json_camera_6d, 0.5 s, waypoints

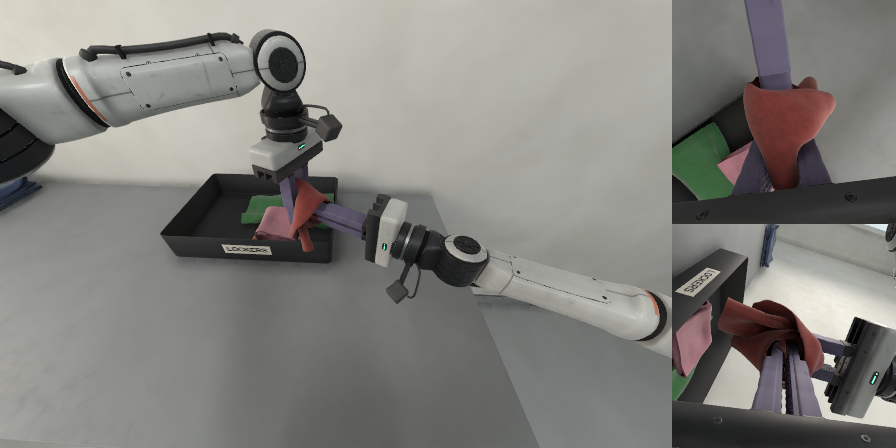R -44 -29 426, -88 -32 35, -6 -64 -76, 5. L -75 -18 462, 0 73 68, -48 60 -64, 21. Base. Head 6 43. Camera 514, 0 -73 -68
{"right": {"position": [-0.044, -0.029, 0.426], "rotation": [-0.471, 0.693, -0.546, -0.065, -0.644, -0.762], "gripper": 0.005}, "left": {"position": [-0.075, -0.018, 0.462], "rotation": [0.876, 0.327, -0.355, -0.483, 0.598, -0.640], "gripper": 0.021}, "base": [0.000, 0.000, 0.000], "head": [0.099, 0.750]}

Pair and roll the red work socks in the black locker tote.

{"right": {"position": [-0.044, -0.030, 0.426], "rotation": [-0.477, 0.692, -0.542, -0.061, -0.642, -0.765], "gripper": 0.007}, "left": {"position": [-0.073, -0.017, 0.461], "rotation": [0.874, 0.329, -0.358, -0.486, 0.601, -0.634], "gripper": 0.010}, "base": [0.000, 0.000, 0.000], "head": [0.101, 0.749]}
